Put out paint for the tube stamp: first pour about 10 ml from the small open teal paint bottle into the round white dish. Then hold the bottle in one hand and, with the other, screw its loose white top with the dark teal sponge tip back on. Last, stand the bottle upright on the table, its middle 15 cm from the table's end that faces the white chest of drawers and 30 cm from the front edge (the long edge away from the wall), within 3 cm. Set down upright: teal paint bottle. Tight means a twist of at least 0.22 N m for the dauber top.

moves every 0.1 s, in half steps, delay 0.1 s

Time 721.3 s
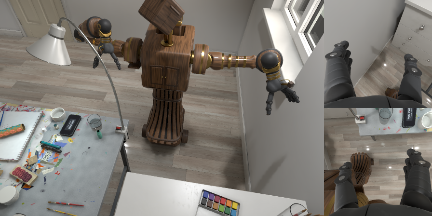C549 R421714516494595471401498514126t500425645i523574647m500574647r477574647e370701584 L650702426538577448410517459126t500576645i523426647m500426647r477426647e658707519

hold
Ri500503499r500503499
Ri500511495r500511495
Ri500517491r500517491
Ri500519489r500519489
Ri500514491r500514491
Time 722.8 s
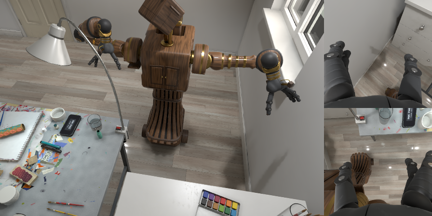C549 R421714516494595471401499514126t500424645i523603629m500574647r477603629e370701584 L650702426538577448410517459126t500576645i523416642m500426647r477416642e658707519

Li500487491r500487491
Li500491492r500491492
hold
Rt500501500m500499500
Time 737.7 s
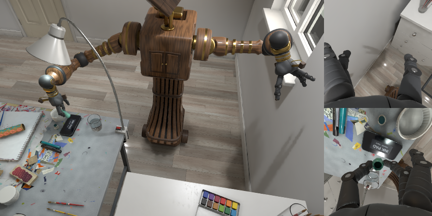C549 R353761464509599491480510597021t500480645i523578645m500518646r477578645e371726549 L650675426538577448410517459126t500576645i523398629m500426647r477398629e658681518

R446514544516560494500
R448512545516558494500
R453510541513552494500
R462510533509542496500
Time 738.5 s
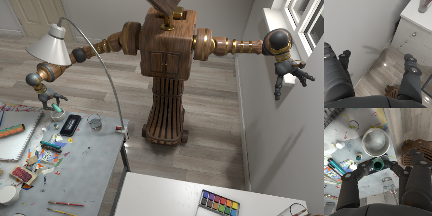C549 R335766479515599501548492587021t500480645i523578645m500518646r477578645e368720552 L650675426538577448410517459126t500576645i523398629m500426647r477398629e658681518

hold
R502498501500500500500
hold
hold
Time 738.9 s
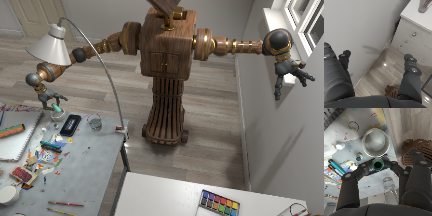C549 R335766479515599501549491587021t500480645i523578645m500518646r477578645e368720552 L650675426538577448410517459126t500576645i523398629m500426647r477398629e658681518

hold
hold
hold
hold
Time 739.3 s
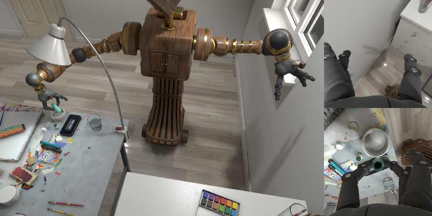C549 R335766479515599501549491587021t500480645i523578645m500518646r477578645e368720552 L650675426538577448410517459126t500576645i523398629m500426647r477398629e658681519

hold
hold
hold
hold
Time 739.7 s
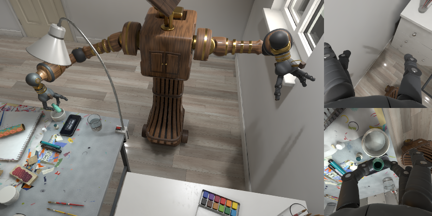C549 R335766479515599501549491587021t500480645i523578645m500518646r477578645e368720552 L650675426538577448410517459126t500576645i523398629m500426647r477398629e658681519

hold
hold
hold
hold
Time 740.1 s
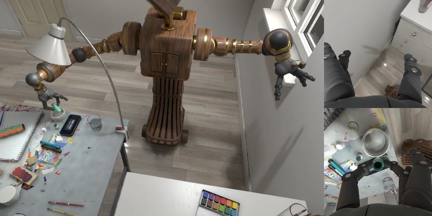C549 R335766479515599501549491587021t500480645i523578645m500518646r477578645e368720552 L650675426538577448410517459126t500576645i523398629m500426647r477398629e658681519

hold
hold
hold
hold
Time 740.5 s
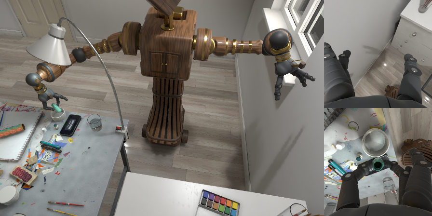C549 R335766479515599501549491587021t500480645i523578645m500518646r477578645e368720552 L650675426538577448410517459126t500576645i523398629m500426647r477398629e658681519

hold
hold
hold
hold
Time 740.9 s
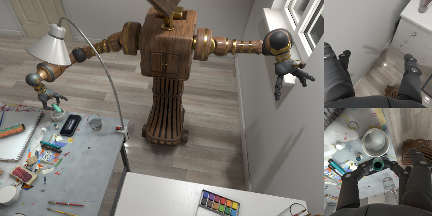C549 R335766479515599501549491587021t500480645i523578645m500518646r477578645e368720552 L650675426538577448410517459126t500576645i523398629m500426647r477398629e658681519

hold
hold
R499502502491510485500
R499506502483518468500
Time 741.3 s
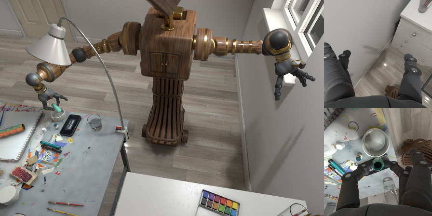C549 R335766479515599501549491587021t500480645i523578645m500518646r477578645e368720552 L650675426538577448410517459126t500576645i523398629m500426647r477398629e658681519

R496512502474524455500
R496514502467528448500
R493516503462530448500
R493518503459530448500
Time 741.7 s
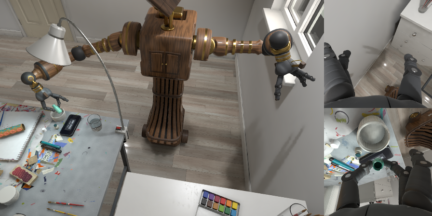C549 R335768479543588479560489579021t500480645i523578645m500518646r477578645e368718554 L650675426538577448410517459126t500576645i523398629m500426647r477398629e658681519

R495520504456530451500
R495522504453530451500
R492512505451530455500
R495502504450528459500
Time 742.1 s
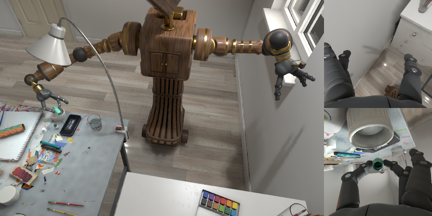C549 R334772479562554443573487567021t500480645i523578645m500518646r477578645e369723555 L650675426538577448410517459126t500576645i523398629m500426647r477398629e658681518

R497498505457524468500
R498496503467518477500
R498496503481510488500
hold
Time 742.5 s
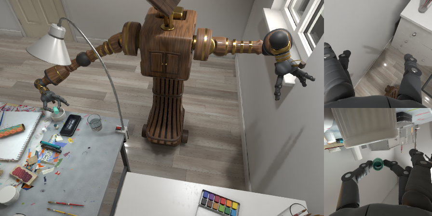C549 R333772480559516421581487557021t500480645i523578645m500518646r477578645e373731555 L650675426538577448410517459126t500576645i523398629m500426647r477398629e658681519

hold
R501498498
hold
hold
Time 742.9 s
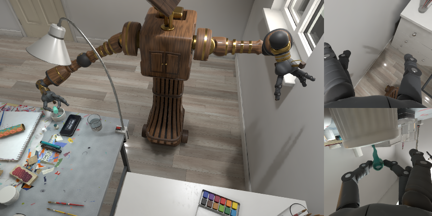C549 R332771480558513420581487557021t500480645i523578645m500518646r477578645e373732554 L650675426538577448410517459126t500576645i523398629m500426647r477398629e658681519

hold
hold
hold
hold
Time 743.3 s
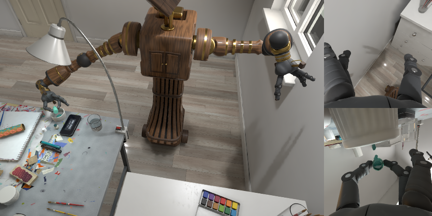C549 R332771480558513420581487557021t500480645i523578645m500518646r477578645e373732554 L650675426538577448410517459126t500576645i523398629m500426647r477398629e658681519

hold
R500500500502498501500
R503500499514492509500
R505502496528484520500
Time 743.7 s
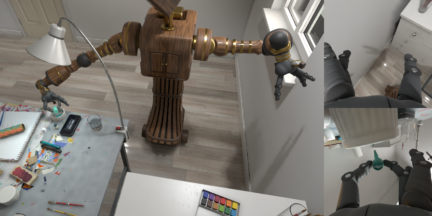C549 R332771480559514420581487557021t500480645i523578645m500518646r477578645e373732554 L650675426538577448410517459126t500576645i523398629m500426647r477398629e658681519

R505500496542478531500
R506496494549474538500
R507488497550470544500
R507480497548470547500
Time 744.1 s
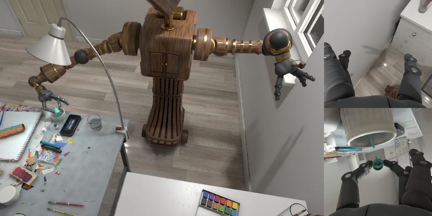C549 R334772479563547438574487566021t500480645i523578645m500518646r477578645e370725555 L650675426538577448410517459126t500576645i523398629m500426647r477398629e658681519

R504476498543470551500
R504478500541470552500
R503482502538472555500
R502484501534472555500
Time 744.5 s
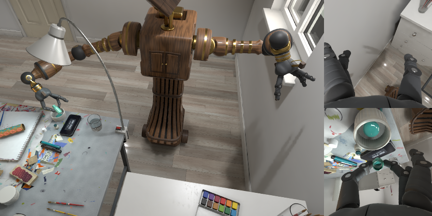C549 R335769479548584474562489578021t500480645i523578645m500518646r477578645e368718555 L650675426538577448410517459126t500576645i523398629m500426647r477398629e658681519

R501488503528476546500
R501492503518482535500
R501496503509490520500
hold
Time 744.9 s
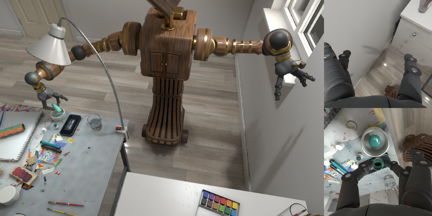C549 R334766480517599498551493586021t500480645i523578645m500518646r477578645e367717555 L650675426538577448410517459126t500576645i523398629m500426647r477398629e658681519

hold
hold
hold
R500500500
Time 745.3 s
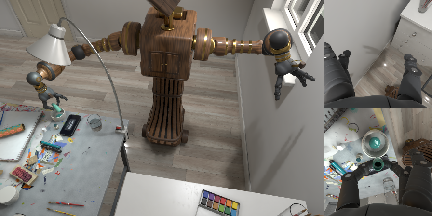C549 R334766480514599500550493587021t500480645i523578645m500518646r477578645e367717555 L650675426538577448410517459126t500576645i523398629m500426647r477398629e658681519

hold
hold
hold
hold
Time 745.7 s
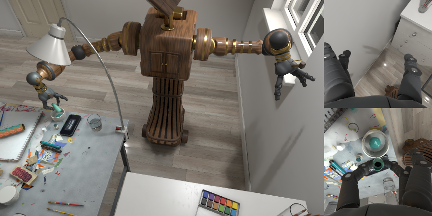C549 R334767480514599499550493587021t500480645i523578645m500518646r477578645e367717555 L650675426538577448410517459126t500576645i523398629m500426647r477398629e658681519

hold
hold
hold
hold
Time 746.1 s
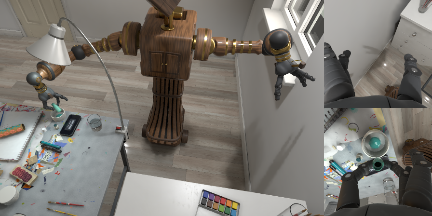C549 R334767480514599499550493587021t500480645i523578645m500518646r477578645e367717555 L650675426538577448410517459126t500576645i523398629m500426647r477398629e658681519

hold
hold
hold
hold
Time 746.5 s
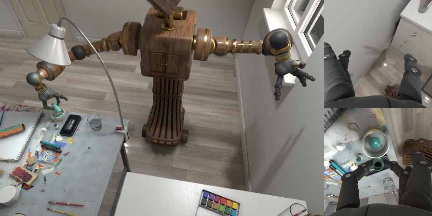C549 R334767480514599499550493587021t500480645i523578645m500518646r477578645e367717555 L650675426538577448410517459126t500576645i523398629m500426647r477398629e658681519

hold
hold
hold
hold
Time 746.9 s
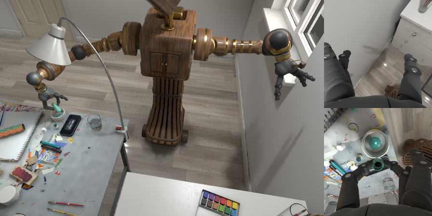C549 R334767480514599499550493587021t500480645i523578645m500518646r477578645e367717555 L650675426538577448410517459126t500576645i523398629m500426647r477398629e658681519

hold
hold
hold
hold
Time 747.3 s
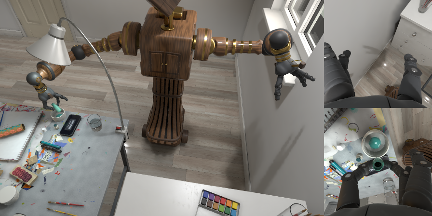C549 R334767480514599499550493587021t500480645i523578645m500518646r477578645e367717555 L650675426538577448410517459126t500576645i523398629m500426647r477398629e658681519

hold
hold
hold
hold
